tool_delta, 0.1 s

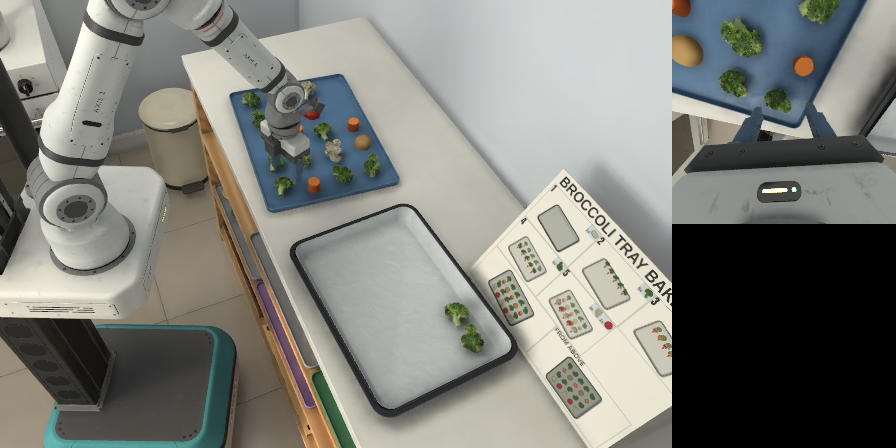R -77 952 925, 0 100 0, 69 0 -72, 62. Base. Camera 1030, 3 78 63, 100 -4 0

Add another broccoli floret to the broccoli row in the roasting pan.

R500493506501500501500 B500500500
